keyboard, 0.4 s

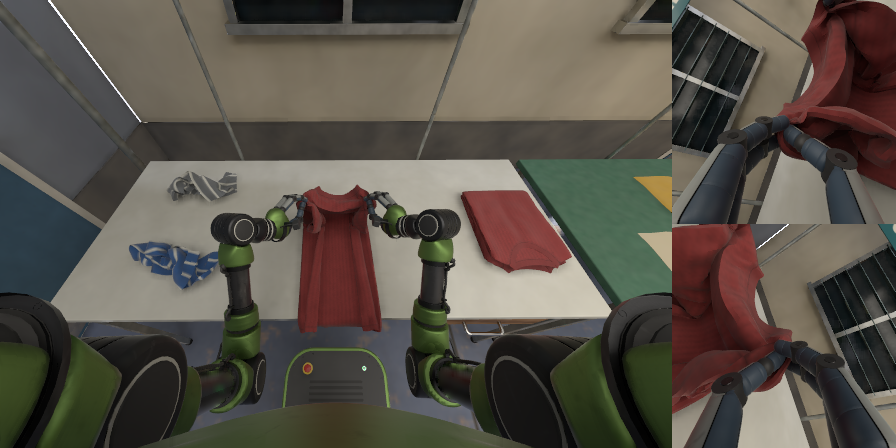R 106 527 461, -49 17 85, 25 -91 33, 0, tips 0 -6 145, 12 -2 145, -12 7 147. L -107 527 451, 47 18 86, 27 91 -33, 0, tips 0 6 145, 12 -3 146, -12 -6 147. Base. Head 0 55. Camera 1518, 0 82 57, 100 0 0

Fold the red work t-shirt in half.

B -102 -3 0.0
